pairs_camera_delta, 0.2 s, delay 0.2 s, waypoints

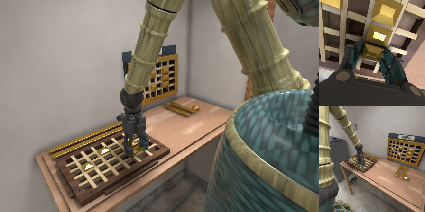R -96 174 795, 3 91 42, 75 -29 59, 59. Camera 533, -3 -91 -41

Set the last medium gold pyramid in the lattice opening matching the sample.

position x=+1 y=-9 z=-3 rotation rx=-0.3 ry=+0.1 rz=-0.2
